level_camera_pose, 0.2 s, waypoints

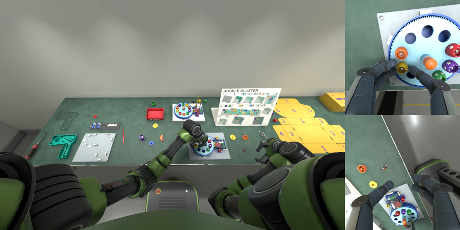R 481 651 192, 0 100 0, -34 0 -94, 38, tips 0 -28 146, 12 27 147, -12 27 147. L 163 763 291, -4 100 0, 99 4 -16, 26, tips 0 23 146, 12 -20 147, -12 -21 148. Base. Head 0 54. Camera 1565, 0 81 58, 100 0 0
R620663298500600500466500406038t500500500i500500500m500500500 L541691323496600500599504484026t500500500i500500500m500500500 B500500500 E500500

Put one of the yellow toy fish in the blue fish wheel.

R620661298 L541688323496600500599504484028t500501500i500499500
